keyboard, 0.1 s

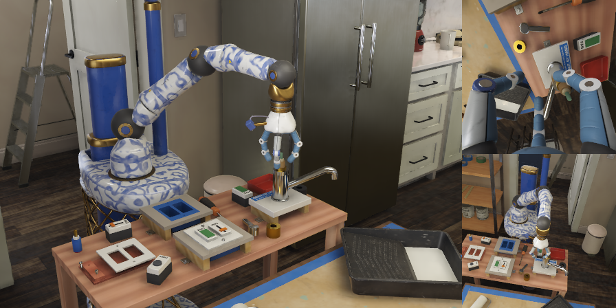R 135 581 1438, -1 100 1, 21 -1 98, 55, tips 0 -35 146, 31 17 146, -31 17 146. Base. Camera 787, 0 36 93, 100 1 0

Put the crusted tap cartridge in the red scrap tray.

> d3 r6 w17 q2
